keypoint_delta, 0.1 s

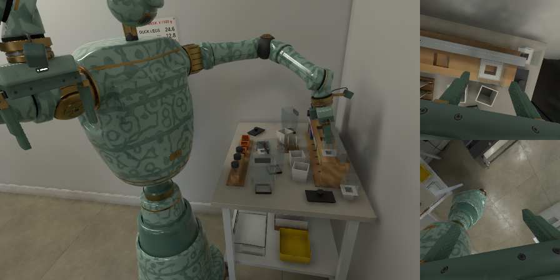R -290 155 410, 0 100 0, -61 0 -79, 110. L 383 425 798, 21 98 -6, -27 0 -96, 70. Base. Camera 610, -5 45 89, 99 10 0

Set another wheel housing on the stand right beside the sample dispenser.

R500500501 L480487529483499495504502488 B500500500
